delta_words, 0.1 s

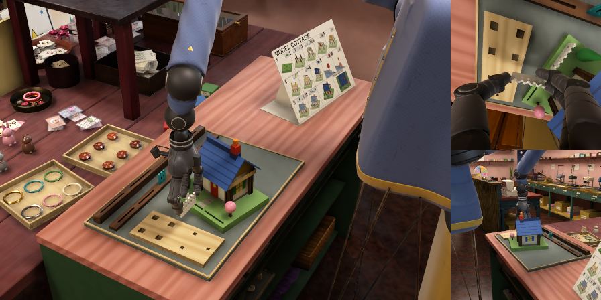R -111 1005 1230, 1 100 0, 32 0 95, 56, tips 0 -41 176, 15 28 176, -15 49 178. Camera 1107, 0 57 82, 100 0 0

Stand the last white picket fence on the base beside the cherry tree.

R right 18 up 1 near 3 ccw 22 close 15t500512498i500500500m500480497
